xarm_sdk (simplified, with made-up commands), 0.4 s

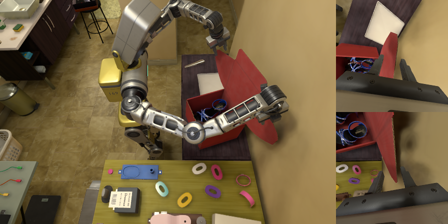R 628 -314 414, 35 9 -93, 91 20 36, 46. L 518 141 409, 33 8 -94, 91 25 34, 46. Base. Camera 215 -675 1113, -2 53 -85, 100 -6 -5
right.set_servo_cartesian([627.6, -314.3, 414.0, 158.8, -0.5, 102.7])
right.set_gripper_position(355)
left.set_servo_cartesian([518.5, 140.8, 408.7, 159.9, 0.3, 105.0])
left.set_gripper_position(352)
base.move(0.0, 0.0, 0.0)

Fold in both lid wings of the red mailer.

right.set_servo_cartesian([608.0, -317.8, 387.0, 169.9, -1.0, 95.4])
left.set_servo_cartesian([496.0, 133.7, 380.3, 169.9, 1.7, 112.1])
